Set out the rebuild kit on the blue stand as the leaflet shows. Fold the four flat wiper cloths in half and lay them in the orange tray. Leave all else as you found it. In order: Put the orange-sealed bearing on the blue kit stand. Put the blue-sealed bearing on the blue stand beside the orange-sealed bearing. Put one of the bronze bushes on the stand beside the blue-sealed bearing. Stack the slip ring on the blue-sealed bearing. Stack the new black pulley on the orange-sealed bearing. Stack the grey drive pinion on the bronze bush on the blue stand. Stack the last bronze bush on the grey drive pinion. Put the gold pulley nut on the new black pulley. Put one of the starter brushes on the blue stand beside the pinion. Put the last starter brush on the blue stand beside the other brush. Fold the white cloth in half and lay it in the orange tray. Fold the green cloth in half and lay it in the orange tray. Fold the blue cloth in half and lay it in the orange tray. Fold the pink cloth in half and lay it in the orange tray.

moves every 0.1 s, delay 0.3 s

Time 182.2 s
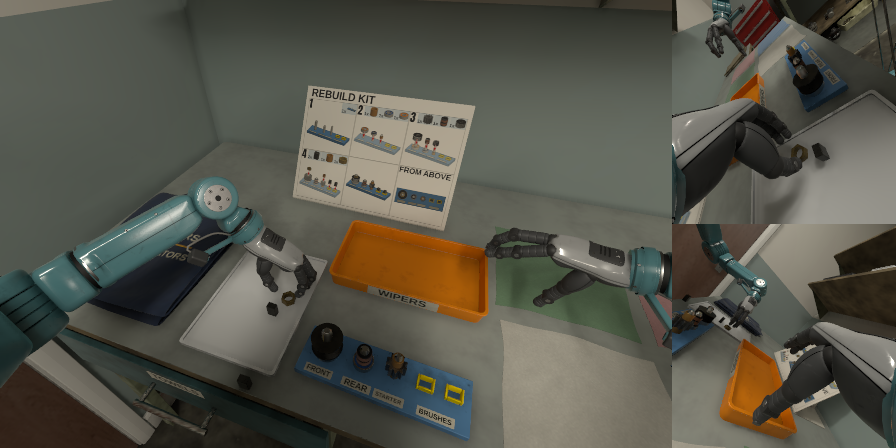C541 R574601335452582531431443544096t515488623i521606624m504606625e614534255 L477624347500600500401500513034t515478624i522429626m504428625e405580302 E520541

L500507500
L500504500
L500503500
hold
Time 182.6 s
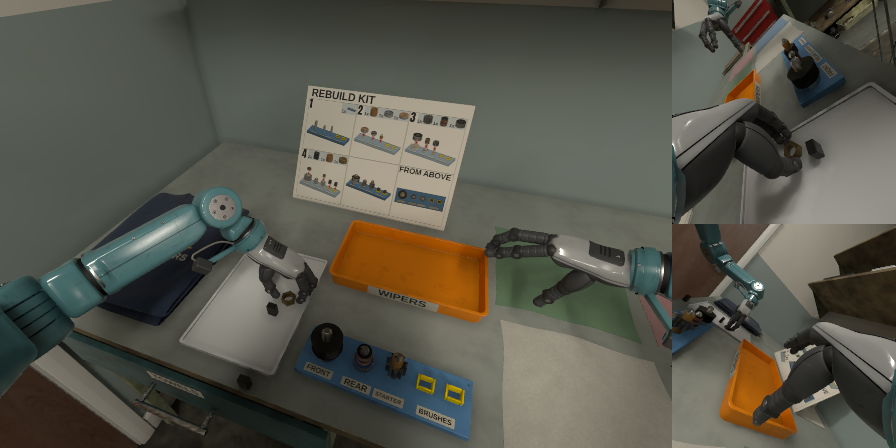C541 R574601335452582531431443544096t515488623i521606624m504606625e614534255 L477629347500600499401500513034t515478624i522429626m504428625e406582301 E520541

hold
hold
Lt500495500i500506500m500504500
hold
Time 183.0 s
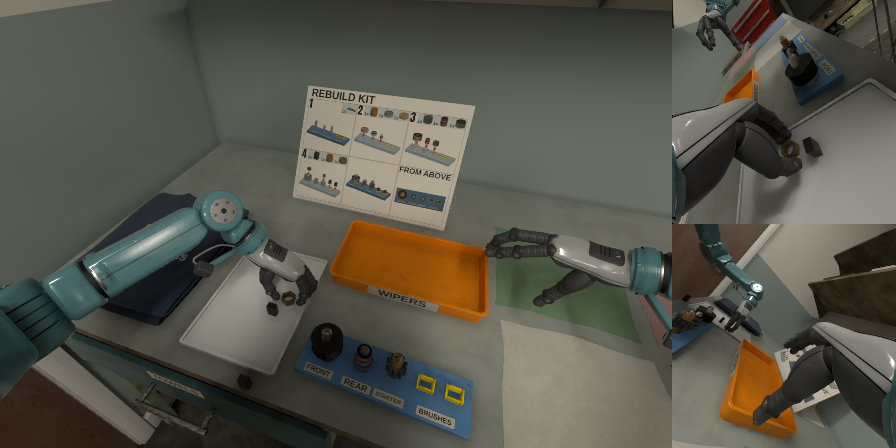C541 R574601335452582531431443544096t515488623i521606624m504606625e614534255 L477631347500600500401500513034t515478624i522429626m504428625e406583301 E520541

Lt500495500i500506499m500504500
Lt500496500i500506499m500504500
Lt500501500i500501500m500504500
Lm500504500
Lt500499500i499501500m500499500
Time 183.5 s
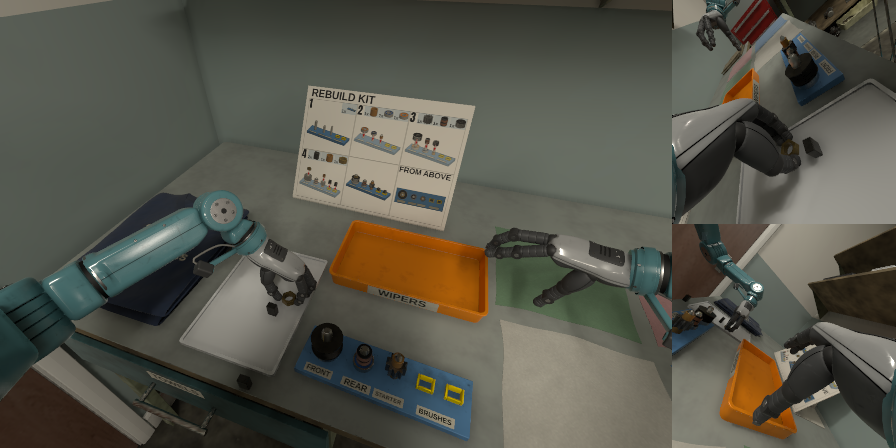C541 R574601335452582531431443544096t515488623i521606624m504606625e614534255 L477631347500600499401500513024t515473624i522435625m504433625e406583301 E520541

Lt500492499i499504499m500500499
Lt501487497i499507498m500501499
Lt501486497i500508498m500504499
hold
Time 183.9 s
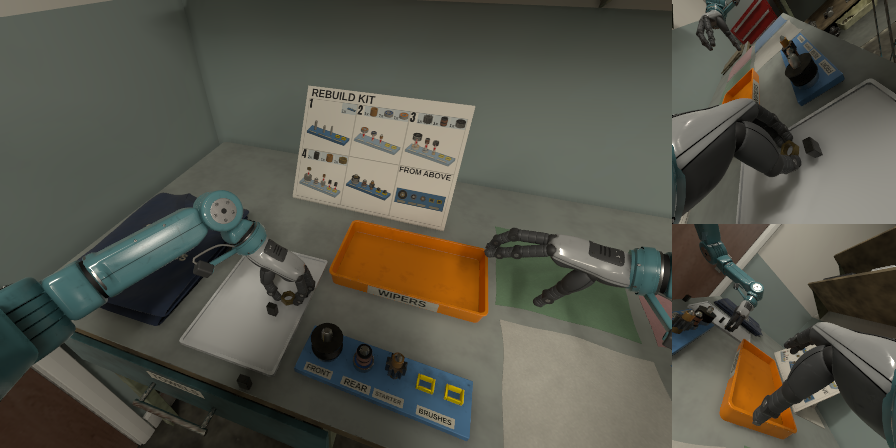C541 R574601335452582531431443544096t515488623i521606624m504606625e614534255 L477631347500600499401500513024t515474624i521436626m504435625e406583301 E520541

Lt501488497i500509498m500505499
Li499509497
hold
hold
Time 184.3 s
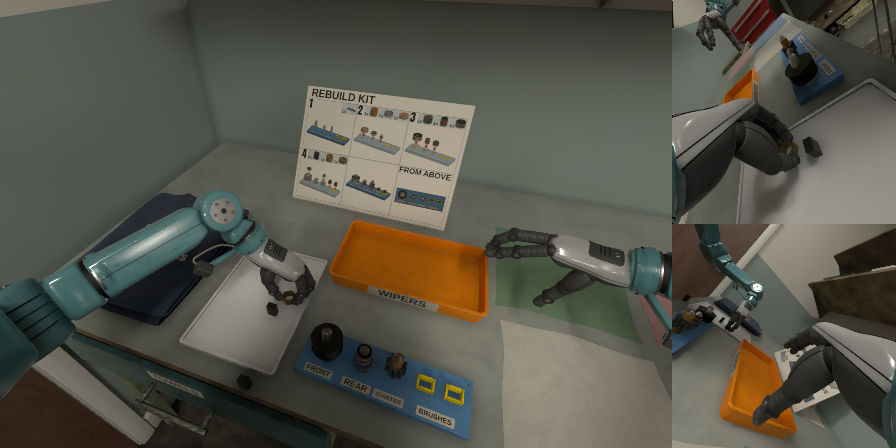C541 R574601335452582531431443544096t515488623i521606624m504606625e614534255 L477631347500600500401500513021t515471624i522436626m504434625e406583301 E520541

L500497500
L500493500
L500486500
L500480500
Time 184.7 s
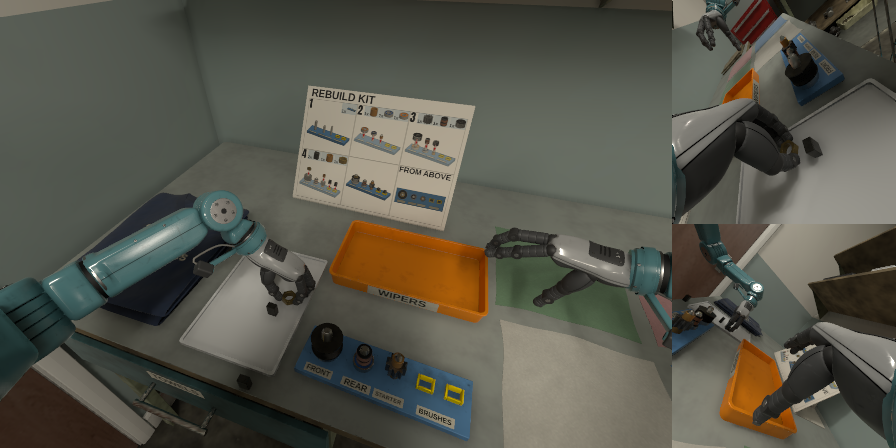C541 R574601335452582531431443544096t515488623i521606624m504606625e614534255 L477631347500600499401500513020t515472624i521437625m504435625e406583301 E520541

L500472500
L501467499
L504467494
L508471489500498500500
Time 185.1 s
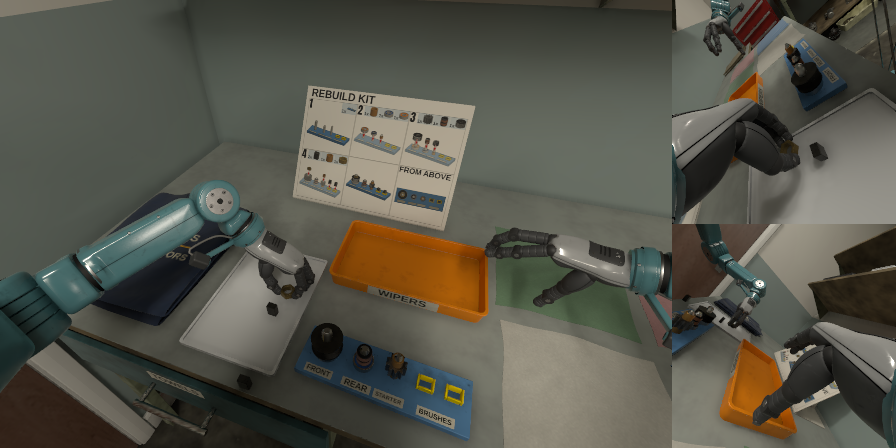C541 R574601335452582531431443544096t515488623i521606624m504606625e614534255 L477624347500600500401500513020t515472624i521437625m504435625e405581302 E520541

L510479486500494500500
L512487484500490500500
L514493480500488500500
L516496477500487500500
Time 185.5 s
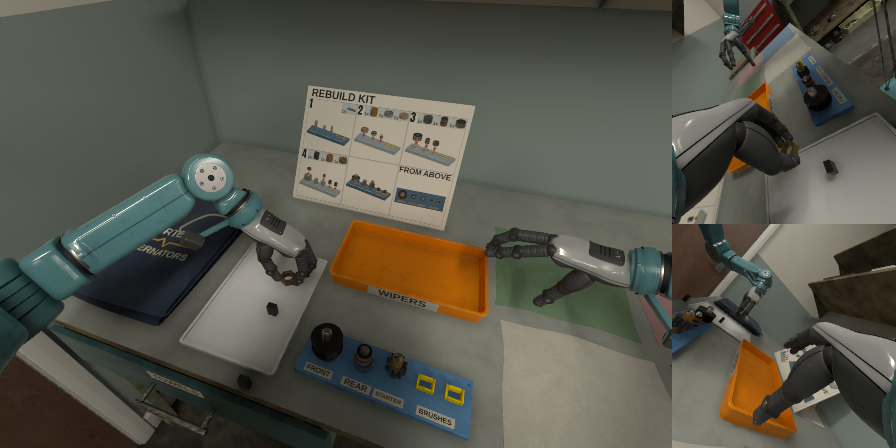C541 R574601335452582531431443544096t515488623i521606624m504606625e614534255 L479611343500600500401500511020t515472624i521437625m504435625e404577304 E520541

L518498475499487499500
L519498475500488499500
L519498474500488499500
L518499475500488500500
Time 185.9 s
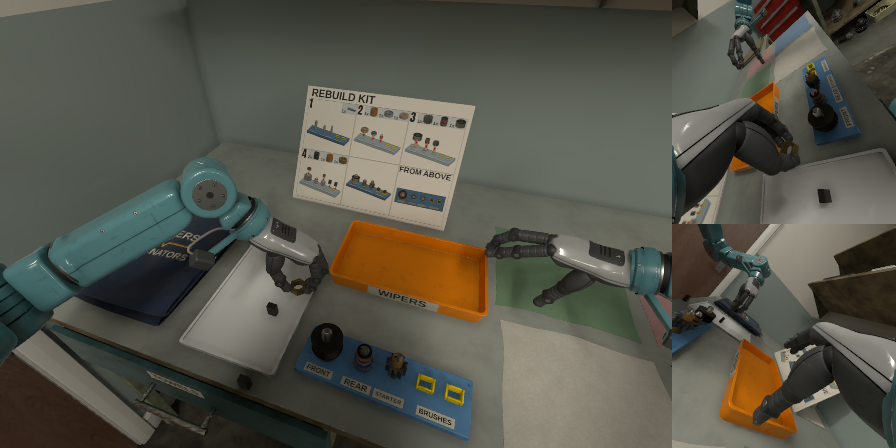C541 R574601335452582531431443544096t515488623i521606624m504606625e614534255 L485608335499600500400499493020t515472624i521437625m504435625e402577302 E520541

L514500480500489500500
L511502484500492500500
L509506488500496500500
L507510491
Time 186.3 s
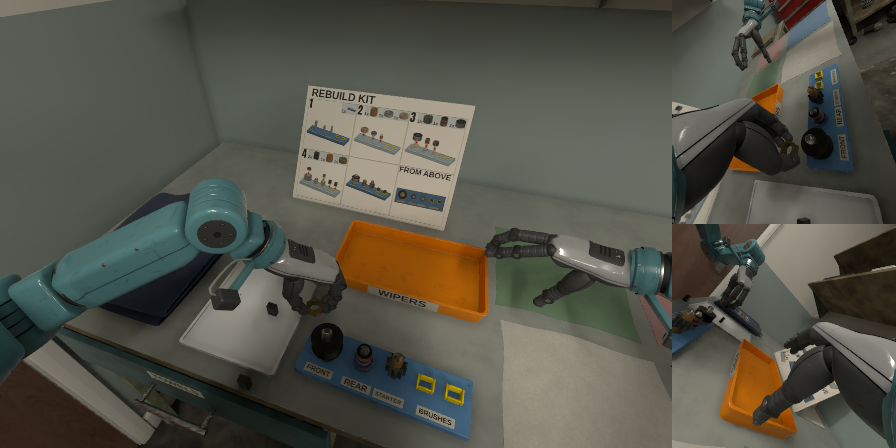C541 R574601335452582531431443544096t515488623i521606624m504606625e614534255 L493607324500600500403500476020t515472624i521437625m504435625e403581301 E520541

L504509494
L503506497
L501503499
hold
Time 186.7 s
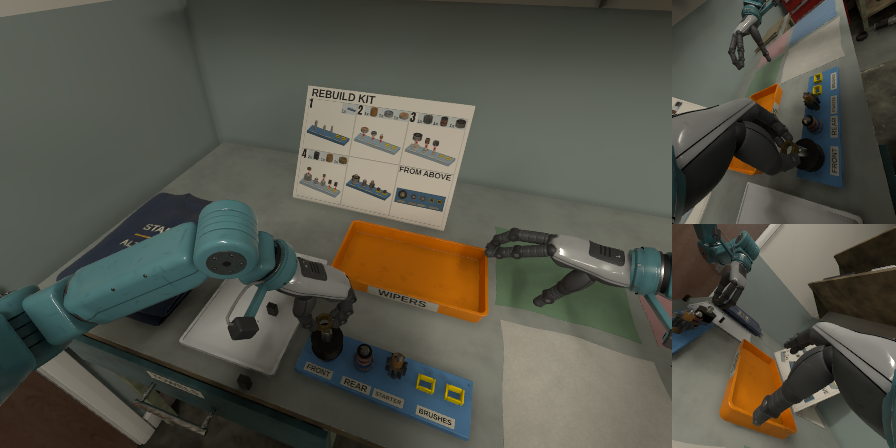C541 R574601335452582531431443544096t515488623i521606624m504606625e614534255 L496610319500600500404500470020t515472624i521437625m504435625e406584300 E520541

hold
hold
L500500500500499500500
L500501500
L501502499501500500500
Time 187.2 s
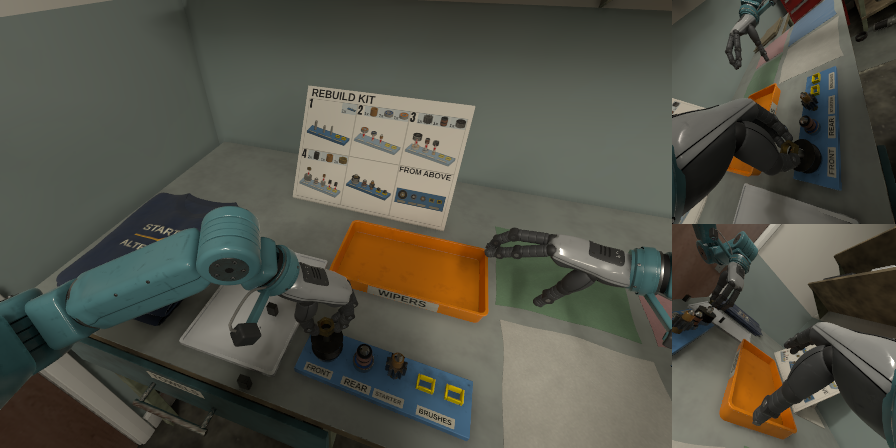C541 R574601335452582531431443544096t515488623i521606624m504606625e614534255 L497612319500600500404500471020t515472624i521437625m504435625e406585299 E520541

L501504499502500500500
L500506499
L500509500
L500509500
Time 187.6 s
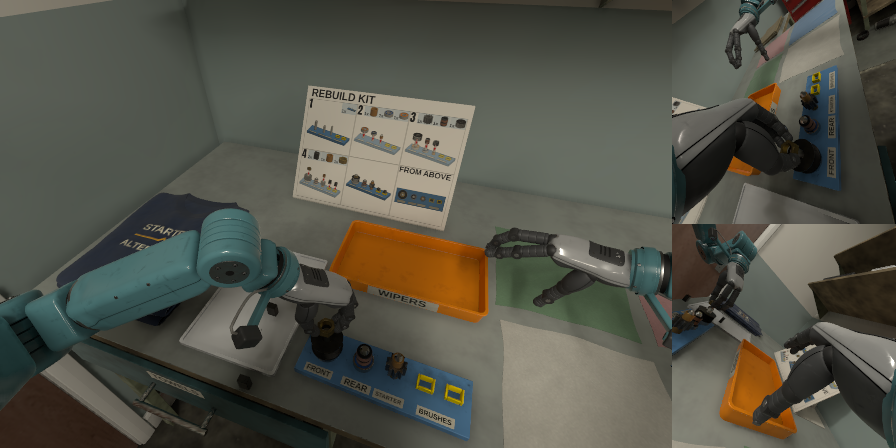C541 R574601335452582531431443544096t515488623i521606624m504606625e614534255 L497612319500600501405500470020t515472624i521437625m504435625e406585299 E520541

L500508500
L500506500
L500505500
L500504500
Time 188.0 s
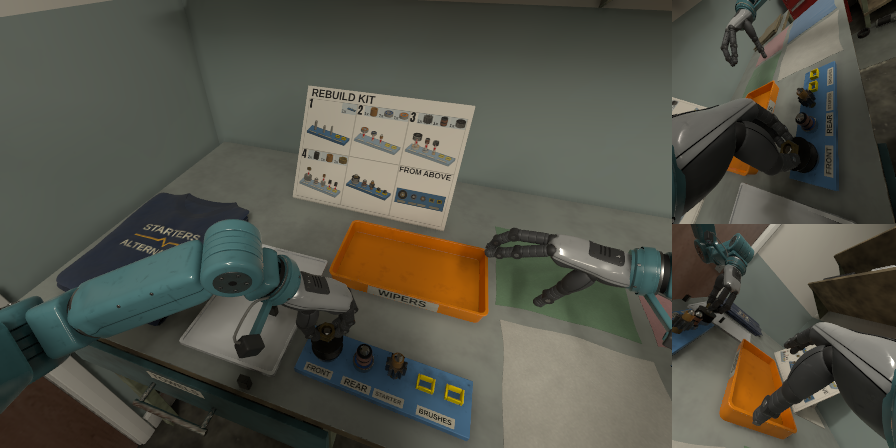C541 R574601335452582531431443545096t515488623i521606624m504606625e614534255 L497615319500600502405501470020t515472624i521437625m504435625e406586297 E520541

hold
hold
hold
Lt500494499i500504499m500502499
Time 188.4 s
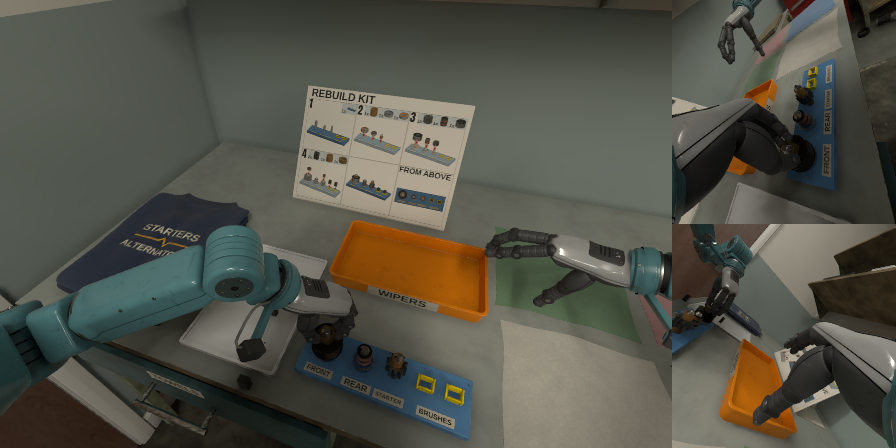C541 R574601335452582531431443544096t515488623i521606624m504606625e614534255 L497618319500600502405501470020t515472624i521437625m504435625e406587297 E520541

Lt500501500i500501500m500501500
Li500499500m500499500
Lt500501500i500498500m500498500
Lt500501500i500498500m500497500
Lt500502500i500497500m500497500
Lt500505500i500495500m500496500
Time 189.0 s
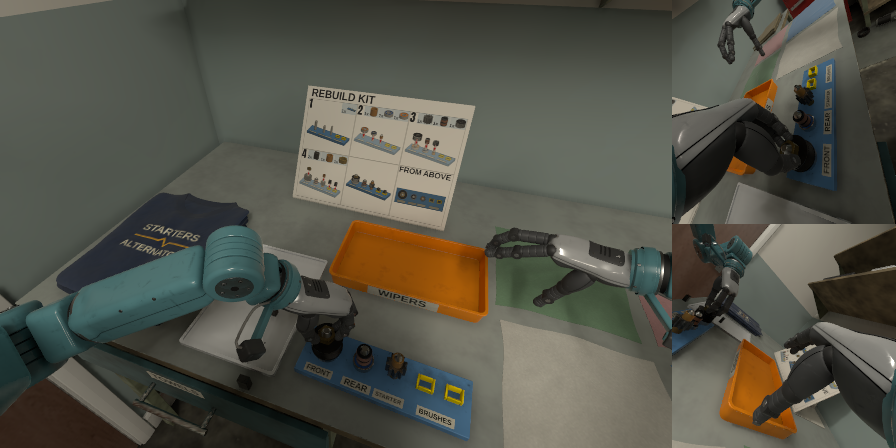C541 R574601335452582531431443544096t515488623i521606624m504606625e614534255 L497618319500600502405501470023t515473625i521436626m504434625e406587297 E520541

Lt500504500i500495500
hold
hold
hold
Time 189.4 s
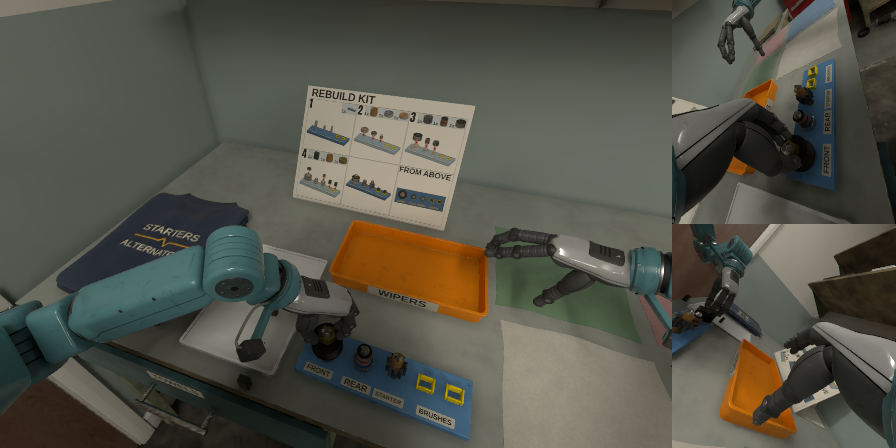C541 R574601335452582531431443544096t515488623i521606624m504606625e614534255 L497618319500600502405501470029t515476625i521432625m504431625e406587297 E520541

hold
L500497500
L500492500
L500484500
L499479501
L496481504500496500500
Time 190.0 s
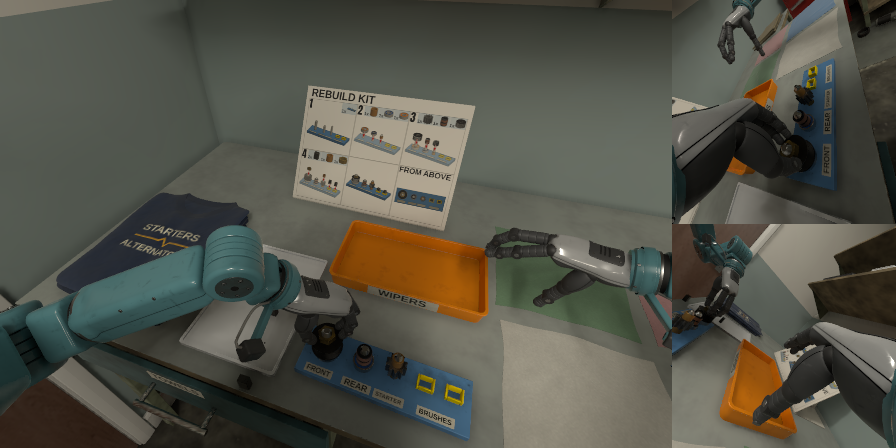C541 R574601335452582531431443544096t515488623i521606624m504606625e614534255 L497617319500600502405501470034t514478625i521429626m504429625e406587297 E520541

L492488507499491500500
L489495509499487500500
L487500511500485500500
L486501512500485500500
